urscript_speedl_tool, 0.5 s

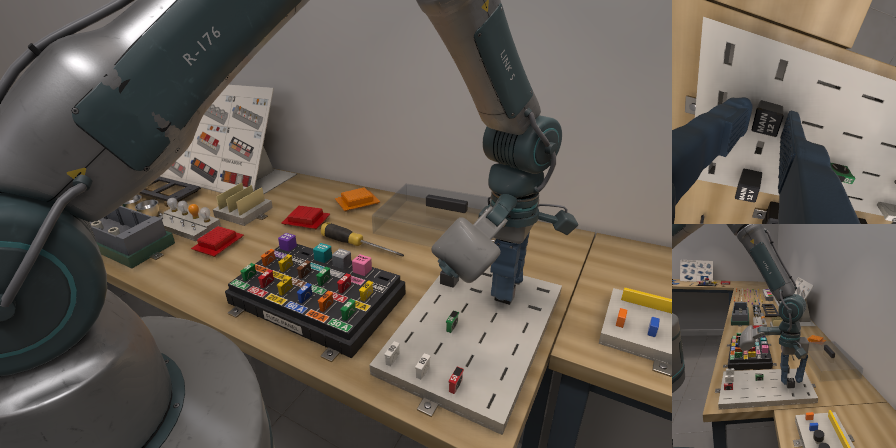R 224 474 582, -2 100 -2, -57 -2 -82, 32. Base. Camera 504, -5 49 87, 100 9 0

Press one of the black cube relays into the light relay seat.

speedl(in_tool([0.000, -0.004, 0.021, 0.00, 0.00, 0.00]), a=5)
rq_move(163)
set_base([0.000, 0.000, 0.000])
